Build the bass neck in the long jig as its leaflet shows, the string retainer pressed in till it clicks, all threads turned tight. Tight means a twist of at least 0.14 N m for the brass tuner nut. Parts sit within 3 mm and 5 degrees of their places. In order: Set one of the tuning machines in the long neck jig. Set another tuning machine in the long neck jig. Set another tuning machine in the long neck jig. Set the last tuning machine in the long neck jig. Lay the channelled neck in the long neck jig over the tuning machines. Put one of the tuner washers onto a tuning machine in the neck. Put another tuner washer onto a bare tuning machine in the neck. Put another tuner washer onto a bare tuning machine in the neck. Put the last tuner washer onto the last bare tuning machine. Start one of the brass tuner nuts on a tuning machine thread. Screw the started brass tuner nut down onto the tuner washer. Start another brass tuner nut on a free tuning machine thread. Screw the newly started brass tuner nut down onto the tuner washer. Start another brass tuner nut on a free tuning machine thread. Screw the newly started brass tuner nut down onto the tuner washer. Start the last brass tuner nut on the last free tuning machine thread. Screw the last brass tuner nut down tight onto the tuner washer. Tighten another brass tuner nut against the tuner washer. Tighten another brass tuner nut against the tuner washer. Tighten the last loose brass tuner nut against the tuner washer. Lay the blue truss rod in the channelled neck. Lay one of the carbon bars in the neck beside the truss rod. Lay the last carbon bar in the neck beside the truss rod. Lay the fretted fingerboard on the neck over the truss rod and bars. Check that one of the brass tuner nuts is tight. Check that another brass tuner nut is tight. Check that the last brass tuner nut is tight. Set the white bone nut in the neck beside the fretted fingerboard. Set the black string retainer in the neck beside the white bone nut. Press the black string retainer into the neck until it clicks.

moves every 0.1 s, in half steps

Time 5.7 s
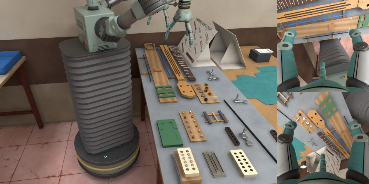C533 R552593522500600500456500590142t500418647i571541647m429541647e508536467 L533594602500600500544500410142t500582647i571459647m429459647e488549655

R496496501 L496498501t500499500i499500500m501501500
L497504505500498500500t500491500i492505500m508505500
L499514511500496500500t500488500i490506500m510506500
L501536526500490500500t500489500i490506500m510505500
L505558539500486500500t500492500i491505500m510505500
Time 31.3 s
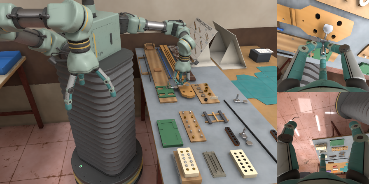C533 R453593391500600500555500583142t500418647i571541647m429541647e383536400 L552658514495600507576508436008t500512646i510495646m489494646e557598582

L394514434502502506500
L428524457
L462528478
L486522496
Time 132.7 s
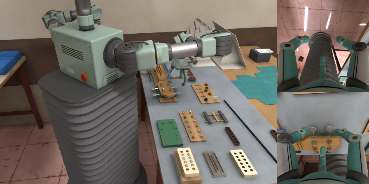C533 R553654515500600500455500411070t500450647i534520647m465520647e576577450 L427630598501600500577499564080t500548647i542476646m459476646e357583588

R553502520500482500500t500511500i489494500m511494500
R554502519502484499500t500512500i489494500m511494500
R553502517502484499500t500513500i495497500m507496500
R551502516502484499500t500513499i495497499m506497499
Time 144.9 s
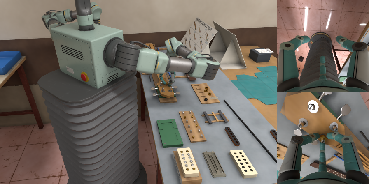C533 R539663523495600499473499596023t500480645i518510646m483508645e571608459 L427630598501600500577499564080t500548647i542476646m459476646e357583588

Ri501500501
R499496498501496502500
R499492498501484502500
R499486498503462503500
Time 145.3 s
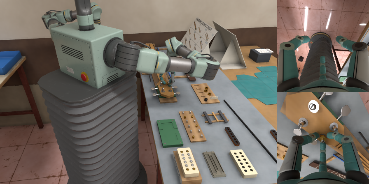C533 R539663523495600500468499595026t500479647i518510647m482511647e571608459 L427630598501600500577499564080t500548647i542476646m459476646e357583588

R502484499504424502500
R502486499507390502500
R500490497508366501500
R499494498508358501500
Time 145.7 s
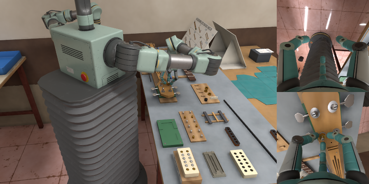C533 R539661523494600500418495557026t500479647i518510647m482511647e572602460 L427630598501600500577499564080t500548647i542476646m459476646e357583588

R499496498510354499500
R500498497508354501500
R500498497508356501500
R500498497508356501500
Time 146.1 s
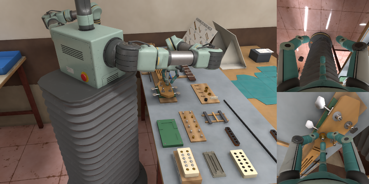C533 R539661523494600500403494476026t500479647i518510647m482511647e573596461 L427630598501600500577499564080t500548647i542476646m459476646e357583588

R500498497510356499500
R500498497508354501500
R499498496508354501500
R500496497508356501500
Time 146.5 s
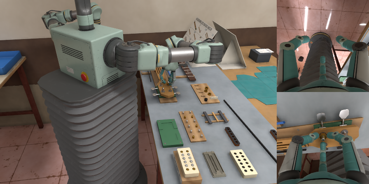C533 R539661523494600500455497411026t500479647i518510647m482511647e573590462 L427630598501600500577499564080t500548647i542476646m459476646e357583588

R500498497508356501500
R500498497508356501500e498464513
R499498498510354499500
R500496497510354499500
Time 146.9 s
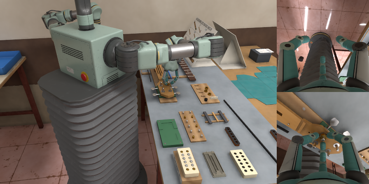C533 R539661524494600500528502404026t500479647i518510647m482511647e573584463 L427630598501600500577499564080t500548647i542476646m459476646e357583588

R500498497508356501500
R500498497508356501500
R500498497508356501500
R500498497508354501500
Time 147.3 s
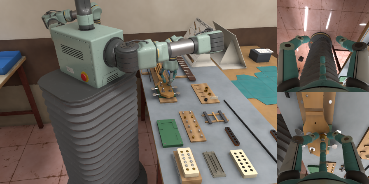C533 R539661523494600500595506468026t500479647i518510647m482511647e573579464 L427630598501600500577499564080t500548647i542476646m459476646e357583588

R500496497508354501500
R499498498508356501500
R499500498508356501500
R500506497508360501500
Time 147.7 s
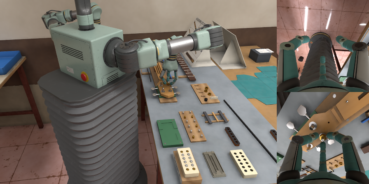C533 R538661524494600500586505550026t500479647i518510647m482511647e572575466 L427630598501600500577499564080t500548647i542476646m459476646e357583588

R500508497506386498500
R500510497505418496500t500504500i496498500m504498500
R497506497503456495500t500505500i495498500m504497500
R500502497t500505500i495497500m504497500
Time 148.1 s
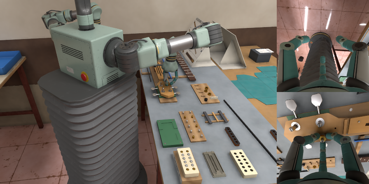C533 R539663524496600500555502583020t500482647i516509647m484509647e571573468 L427630598501600500577499564080t500548647i542476646m459476646e357583588

Rt500503499i496498498m504498498
Rt500507497i491495495m510494495
R500498497500500500500t500509495i490494493m512493493
Rt500510494i488493493m513492492
Rt500510494
Rt500510495
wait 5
R497494497
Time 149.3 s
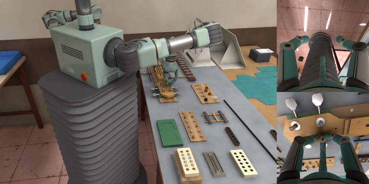C533 R539663523496600500554502584014t500485646i512507645m487508646e571573468 L427630598501600500577499564080t500548647i542476646m459476646e357583588

hold
hold
hold
R500496497500512503500
R500498497498532504500
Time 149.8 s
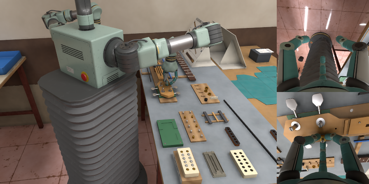C533 R538663523496600500554502584014t500485646i512507645m487508646e571573468 L427630598501600500577499564080t500548647i542476646m459476646e357583588

R500498497497570505500
R500496497495604504500
R499496498493626501500
R499496498493634501500m512491492
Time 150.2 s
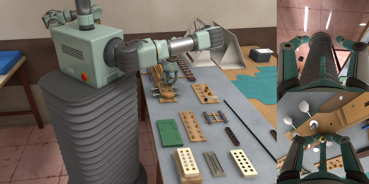C533 R539663523494600500589505546014t500485646i513507645m487508646e572576466 L427630598501600500577499564080t500548647i542476646m459476646e357583588

R497496497492636499500
R497496497493638501500t500512494i486493492m514489491e502522496
R497496497492638499500t500514493i484492490m516488489
R499498498493638501500t500515492i482491489m518487488
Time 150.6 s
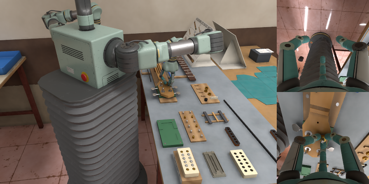C533 R539663523494600500597506478014t500485645i513507645m487508645e573580465 L427630598501600500577499564080t500548647i542476646m459476646e357583588

R497496497492638499500
R497496497493638501500
R497496497492638499500
R497496497492638499500
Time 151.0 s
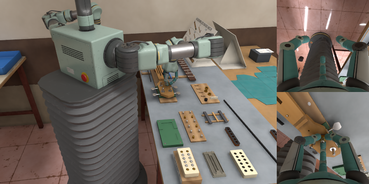C533 R539663523494600500541503409013t500485645i512507645m487508645e573585463 L427630598501600500577499564080t500548647i542476646m459476646e357583588

R499496498492638499500
R499496498493638501500
R499496498493638501500
R497496497492638499500
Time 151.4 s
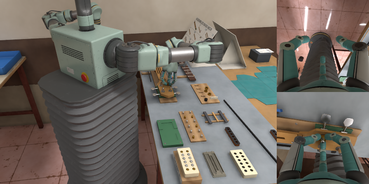C533 R539663523494600500472499404013t500485645i512507645m487508646e573590462 L427630598501600500577499564080t500548647i542476646m459476646e357583588

R497498497492638499500
R499498498492638499500
R499496498493638501500
R499496498493638501500
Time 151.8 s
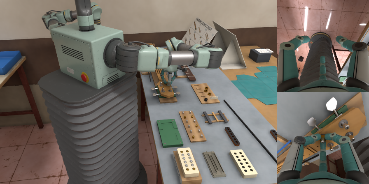C533 R539663523495600500411495455013t500485645i512507645m487508646e573596461 L427630598501600500577499564080t500548647i542476646m459476646e357583588

R497496497493638501500
R499496498492638499500
R499496498492638499500m518486487
R499496498492638499500
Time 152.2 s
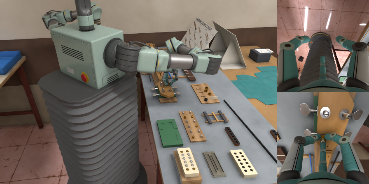C533 R539663523495600500410495543013t500485645i512507645m487508646e572602460 L427630598501600500577499564080t500548647i542476646m459476646e357583588

R499498498493638501500
R499496498493630501500t500511494i486493492m514490491
R500496497496592501500t500504499i495498498m505496498
R499494496497548500500t500499500i501500500m499500500
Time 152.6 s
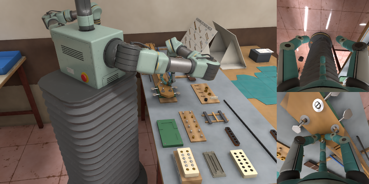C533 R539663524494600500464498593014t500485646i513507645m487508646e571608459 L427630598501600500577499564080t500548647i542476646m459476646e357583588

Rt500498500i502501500m498501500
Rt500498499i502501499m498501499
Rm499500499
R500498497t500499500i501501500
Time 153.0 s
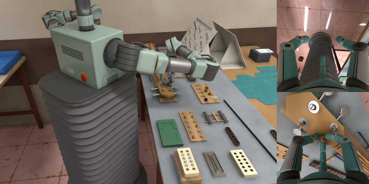C533 R538663523494600500470498595020t500482645i515508645m484510646e571609459 L427630598501600500577499564080t500548647i542476646m459476646e357583588

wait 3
R499500498
hold
hold
R502492499500484500500
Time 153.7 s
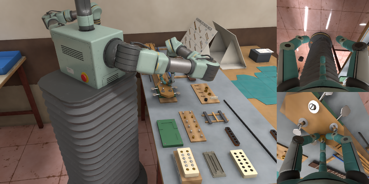C533 R538663523494600500469498595020t500482646i515509645m484509645e571609459 L427630598501600500577499564080t500548647i542476646m459476646e357583588

R502486499503462500500
R502484499504424499500
R500490497507392499500t500499501i501501501m499501501
R500494497508370501500t500498501i502501501m498501501
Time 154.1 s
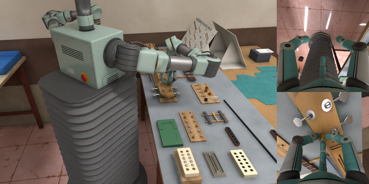C533 R539661524495600500430496572022t500481646i516509646m484510646e572605460 L427630598501600500577499564080t500548647i542476646m459476646e357583588

R500496497508362501500i502501501
R500496497508360501500
R502496499508360501500t500499500
R502498499507360499500i501501500e504456510
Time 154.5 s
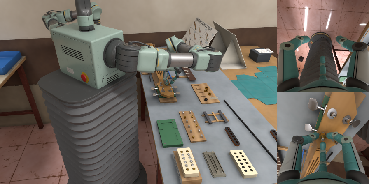C533 R539661524494600500400494497024t500480646i517510646m482510646e573598460 L427630598501600500577499564080t500548647i542476646m459476646e357583588

R500498497507358499500
R499498498508358501500
R497498497508358501500
R499498498508360501500
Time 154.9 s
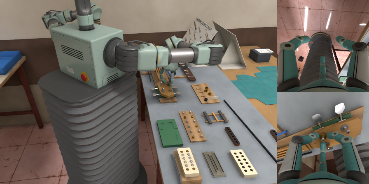C533 R539661524494600500427496431025t500479646i518511646m482510646e573591461 L427630598501600500577499564080t500548647i542476646m459476646e357583588

R500496497508360501500
R500498497508360501500
R500498497508360501500
R500498497508358501500
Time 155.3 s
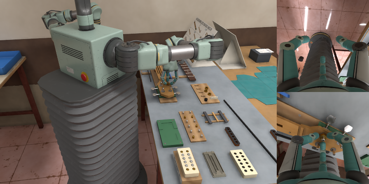C533 R539661524494600500512501401025t500479646i518511646m482510646e573586462 L427630598501600500577499564080t500548647i542476646m459476646e357583588

R500498497507358499500
R500496497508358501500
R500496497508360501500
R500498497508360501500
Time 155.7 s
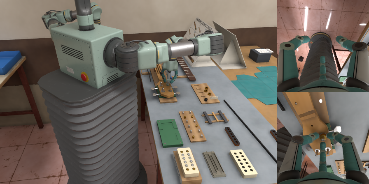C533 R539661524494600500581505442025t500479646i518511646m482510646e573581464 L427630598501600500577499564080t500548647i542476646m459476646e357583588

R500498497508360501500
R500498497508358501500
R500498497508358501500
R499502498508360501500
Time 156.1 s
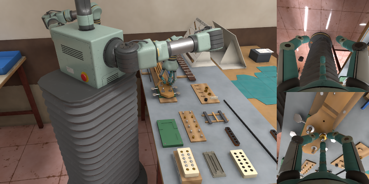C533 R539661524494600500599506511025t500479646i518511646m482510646e572577465 L427630598501600500577499564080t500548647i542476646m459476646e357583588

R499506498507364499500
R500510497506390498500
R500510497503420495500t500504500i497498500m503498500
R500506497503456495500t500505500i496498500m504498500
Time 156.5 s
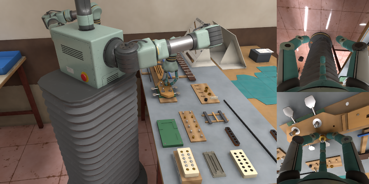C533 R539663524496600500567503575022t500481646i517510646m484509646e571574467 L427630598501600500577499564080t500548647i542476646m459476646e357583588

Ri496498500m504498500
R500498497i498499499m502499499
Rt500507497i492495496m508495496
Rt500509496i490493494m511493494
Rt500507496i492495495m509494495
Rt500509496i490494495m511494494
Rt500510495i488493494m513493493
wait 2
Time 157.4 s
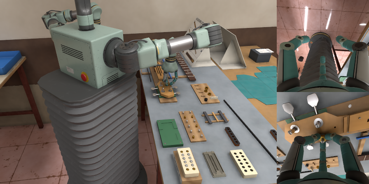C533 R539664524497600500563502578014t500485646i512507645m487508646e571574468 L427630598501600500577499564080t500548647i542476646m459476646e357583588

R500498497500512503500
R500498497498532507500
R500498497497572505500
R500498497495608504500
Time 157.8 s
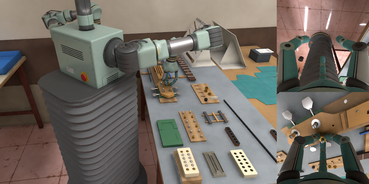C533 R539664524494600500580504560014t500484646i513507645m487508646e572575467 L427630598501600500577499564080t500548647i542476646m459476646e357583588

R499498498493634501500e502520499
R499500498493644501500
R499498498492646499500t500512494i486493492m513490492
R499498498492646499500t500514493i484492490m515489490
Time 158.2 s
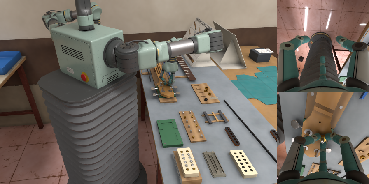C533 R539664524494600500599506491014t500485646i513507645m487508646e572579465 L427630598501600500577499564080t500548647i542476646m459476646e357583588

R499498498492646499500t500515492i482491489m518488488
R499498498493648501500
R499498498493648501500i483490489
R499498498493646501500
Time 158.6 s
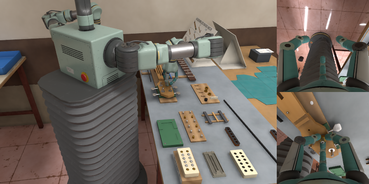C533 R539664524494600500549503413013t500485646i512507645m487508646e573584463 L427630598501600500577499564080t500548647i542476646m459476646e357583588

R499498498492646499500
R499498498492646499500
R499498498492646499500
R499498498492646499500
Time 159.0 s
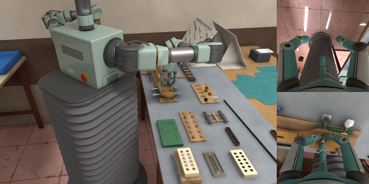C533 R539664524495600500466498406013t500486645i512508645m488508646e573590462 L427630598501600500577499564080t500548647i542476646m459476646e357583588

R499500498492648499500
R499500498492648499500
R500500497492648499500
R500500497493646501500
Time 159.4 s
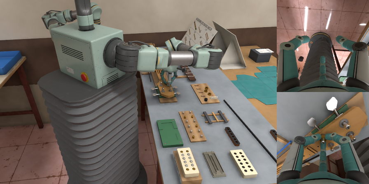C533 R539664524495600500406495466013t500486645i513508645m488508646e573596461 L427630598501600500577499564080t500548647i542476646m459476646e357583588

R500500497493646501500
R499498498493646501500
R499498498490648501500
R499498498490648501500t500513493i481490488m517486488
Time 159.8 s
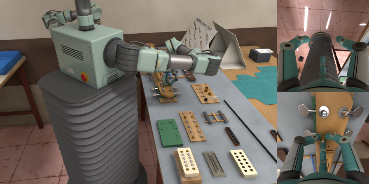C533 R539664524495600500413496549013t500486645i513508645m488508645e572603460 L427630598501600500577499564080t500548647i542476646m459476646e357583588

R499500498493646501500t500511495i483492490m515487490
R499498498493638501500t500509495i486493492m512490492
R500498497496598501500t500504499i495498498m504497498
R499498498497552500500t500500499i501501500m500501500
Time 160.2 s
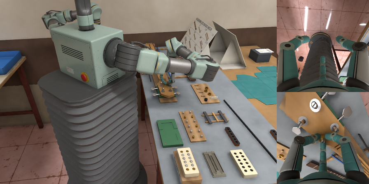C533 R539664524494600500468498595015t500484646i514507646m488508646e570609459 L427630598501600500577499564080t500548647i542476646m459476646e357583588

Rt500499500i502502500m498501500
R499498498500504500500t500498499m497501500
hold
hold
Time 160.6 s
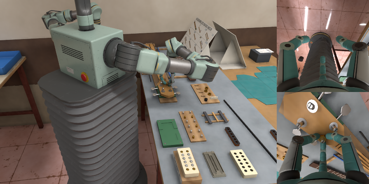C533 R539664524494600500472499596019t500482645i515509646m486509645e570610459 L427630598501600500577499564080t500548647i542476646m459476646e357583588

hold
R500492494500482500500m499501500
R500486494503460500500
R502482496506422500500i501500500m499501500
R500484497508392501500t500499501i502501500m498501501
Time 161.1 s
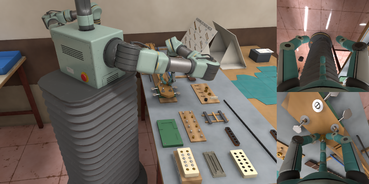C533 R539662523494600500453497588020t500482645i516509646m485510645e571607459 L427630598501600500577499564080t500548647i542476646m459476646e357583588

R500488497507368499500t500498502i502501501m498500501
R500492497507360499500m498500501
R500496497507358499500t500498501i501501501
R500498497508358501500
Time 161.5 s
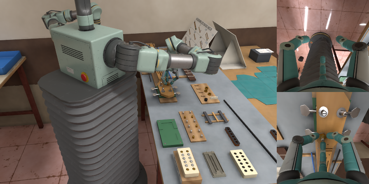C533 R539661523495600500408495538024t500480647i518510646m483510646e572600460 L427630598501600500577499564080t500548647i542476646m459476646e357583588

R500498497508358501500m499500500
R500498497508358501500
R500496497508358501500
R500498497508358501500
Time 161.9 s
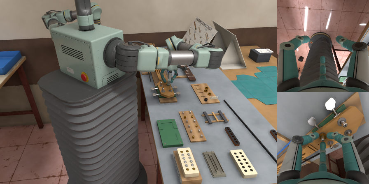C533 R539661523495600500410495457025t500479647i518510647m482510646e573594460 L427630598501600500577499564080t500548647i542476646m459476646e357583588

R500498497508358501500
R500498497507358499500
R499496498507358499500e499458514
R499496498508358501500
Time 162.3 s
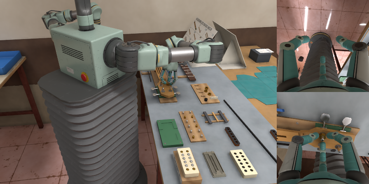C533 R539661523495600500482499402026t500479647i518510647m482510646e573588462 L427630598501600500577499564080t500548647i542476646m459476646e357583588

R499498498508358501500
R500498497508358501500
R500498497508358501500
R500496497508358501500
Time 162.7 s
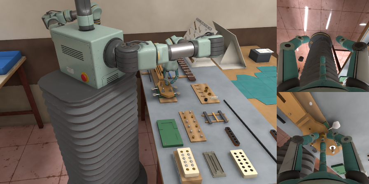C533 R539661523495600500552503415026t500479647i518510647m482510646e573582463 L427630598501600500577499564080t500548647i542476646m459476646e357583588

R500498497508358501500
R500498497508358501500
R500498497508358501500
R500498497508358501500
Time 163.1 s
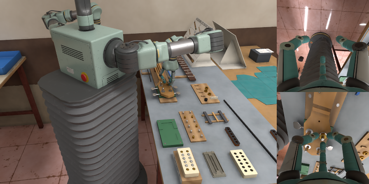C533 R539661523494600500598506482026t500479647i518510647m482510646e573578464 L427630598501600500577499564080t500548647i542476646m459476646e357583588

R500502497508358501500
R500506497507362499500
R500510497506388498500
R499510498505420496500t500505500i496498500m503498500
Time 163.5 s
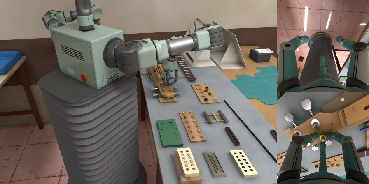C533 R539662523495600500575504566026t500479647i518510647m482510646e572574466 L427630598501600500577499564080t500548647i542476646m459476646e357583588

R497508497503456495500i496497500m504498500
Rt500505500i496497500m504498500
Rt500502499i497498499m502499499
R500498497t500507497i491495495m508496496
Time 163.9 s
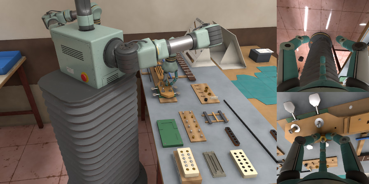C533 R539664523497600500560502580015t500485646i514508646m486508646e571574468 L427630598501600500577499564080t500548647i542476646m459476646e357583588

Rt500510495i487493493m511493494
Rt500511495i486491492m513492493
Rt500511495i486491492
hold
Ri486492492
Rm512493493
hold
R500498497501502502500
R500498497500512503500
R500498497498532507500
